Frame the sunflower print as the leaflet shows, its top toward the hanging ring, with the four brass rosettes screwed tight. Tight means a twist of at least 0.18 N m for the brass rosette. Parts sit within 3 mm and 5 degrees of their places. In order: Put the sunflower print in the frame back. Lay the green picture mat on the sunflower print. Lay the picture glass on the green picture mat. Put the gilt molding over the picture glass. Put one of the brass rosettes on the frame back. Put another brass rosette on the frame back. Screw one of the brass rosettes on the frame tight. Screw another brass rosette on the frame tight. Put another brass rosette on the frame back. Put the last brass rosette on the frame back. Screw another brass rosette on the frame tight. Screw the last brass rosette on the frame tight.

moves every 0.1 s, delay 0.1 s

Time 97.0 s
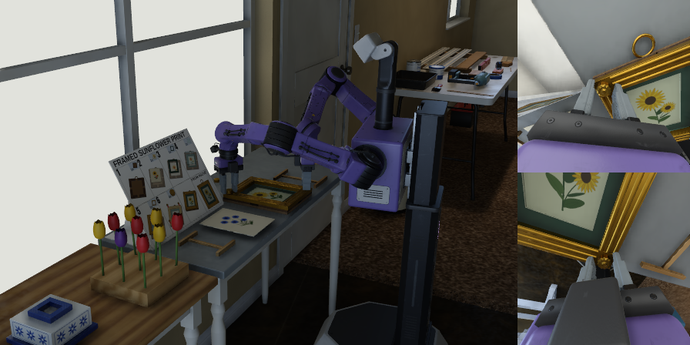C520 R544712804500600500485500599034e572626877 L474712791500600500582500557034e519640722

R501501500500474500478 L500501500500474500479
R500501500500509500500 L500501500499509500500
R500501500500539500500 L500501500500539500500
R500501500500558500500 L500501500500558500500
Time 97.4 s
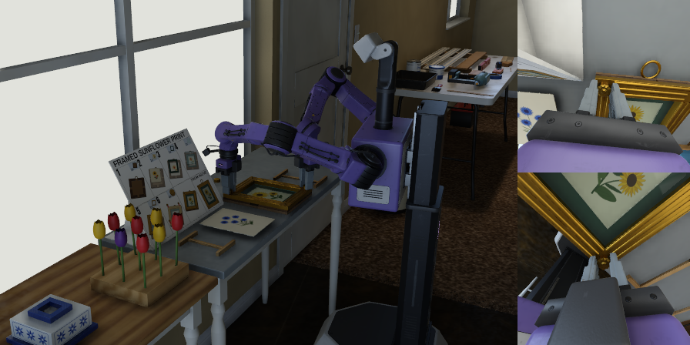C520 R544712804500600500450500587024e572627877 L474712791500600500556500583025e519640722

R500501500500563500500e503494496 L500501500500563500500
R500501500500564500500 L500501500500564500500
R500501500500564500500 L500501500500564500500
R500501500500564500500 L500501500500564500500
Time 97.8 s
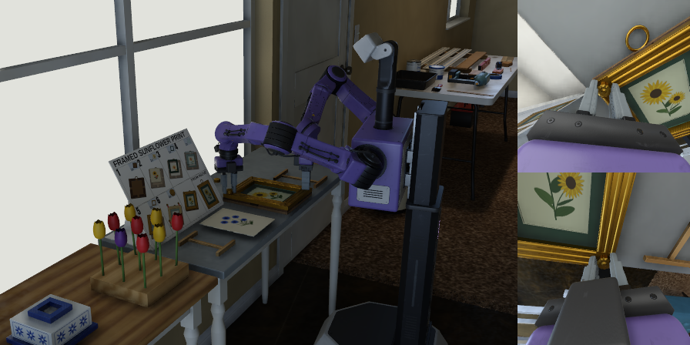C520 R544712804500600500523500597024e572625876 L474712791500600500598500522024e518640722

R500501500500564500500e504493494 L500501500500564500500
R500501500500564500500 L500501500500564500500
R500501500500564500500 L500501500500564500500
R500501500500564500500 L500501500500564500500
